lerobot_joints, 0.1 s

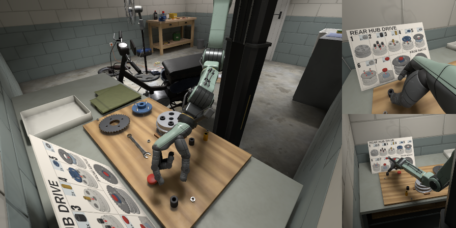R joints -51 21 71 -26 -45 88, 565 533 102, 14 62 -77, 98 -22 0, 28, tips 19 23 149, 20 89 150, 8 52 90, -13 48 80. Torso joints 747. Base. Camera 668 815 534, -29 -77 -56, -93 36 -2
{"j1.pos": -50.7, "j2.pos": 20.5, "j3.pos": 71.2, "j4.pos": -26.2, "j5.pos": -44.9, "j6.pos": 87.9, "grip.pos": 25, "thumb_x.pos": 19.4, "thumb_y.pos": 23.1, "thumb_z.pos": 148.5, "index_x.pos": 19.8, "index_y.pos": 88.7, "index_z.pos": 149.8, "middle_x.pos": 7.8, "middle_y.pos": 52.5, "middle_z.pos": 89.7, "ring_x.pos": -13.3, "ring_y.pos": 48.5, "ring_z.pos": 79.6, "t1.pos": 746.9, "forward.pos": 0.0, "left.pos": 0.0, "turn_left.pos": 0.0}

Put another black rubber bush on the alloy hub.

{"j1.pos": -50.2, "j2.pos": 22.5, "j3.pos": 65.4, "j4.pos": -24.7, "j5.pos": -40.0, "j6.pos": 86.5, "grip.pos": 24, "thumb_x.pos": 19.3, "thumb_y.pos": 22.7, "thumb_z.pos": 148.2, "index_x.pos": 19.7, "index_y.pos": 88.4, "index_z.pos": 149.9, "middle_x.pos": 7.7, "middle_y.pos": 52.4, "middle_z.pos": 90.0, "ring_x.pos": -13.3, "ring_y.pos": 47.7, "ring_z.pos": 79.1, "t1.pos": 746.9, "forward.pos": 0.0, "left.pos": 0.0, "turn_left.pos": 0.0}
